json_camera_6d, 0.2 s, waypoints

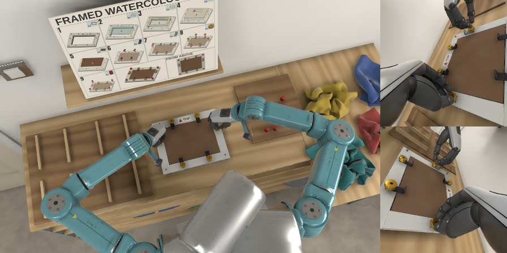R 111 -1 1375, 0 36 93, -97 -24 10, 6, tips 15 36 124, 24 57 125, 7 57 125. L -117 55 1355, 0 36 93, -43 84 -32, 6, tips 16 -36 124, 24 -57 126, 6 -57 125. Base. Camera 2159, 0 -36 -93
{"right": {"position": [0.111, -0.001, 1.375], "rotation": [-0.259, 0.902, -0.345, -0.966, -0.241, 0.096], "gripper": 0.006, "thumb": [0.015, 0.036, 0.124], "index": [0.024, 0.057, 0.125], "middle": [0.007, 0.057, 0.125]}, "left": {"position": [-0.117, 0.055, 1.355], "rotation": [0.901, 0.405, -0.157, -0.434, 0.840, -0.325], "gripper": 0.006, "thumb": [0.016, -0.036, 0.124], "index": [0.024, -0.057, 0.126], "middle": [0.006, -0.057, 0.125]}, "base": [0.000, 0.000, 0.000]}

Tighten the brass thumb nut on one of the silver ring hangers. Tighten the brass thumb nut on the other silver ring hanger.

{"right": {"position": [0.110, -0.002, 1.376], "rotation": [0.157, 0.922, -0.354, -0.988, 0.148, -0.053], "gripper": 0.006, "thumb": [0.015, 0.037, 0.124], "index": [0.024, 0.057, 0.125], "middle": [0.007, 0.058, 0.125]}, "left": {"position": [-0.116, 0.054, 1.355], "rotation": [1.000, 0.024, -0.013, -0.027, 0.932, -0.361], "gripper": 0.006, "thumb": [0.015, -0.036, 0.125], "index": [0.023, -0.057, 0.126], "middle": [0.006, -0.057, 0.125]}, "base": [0.000, 0.000, 0.000]}
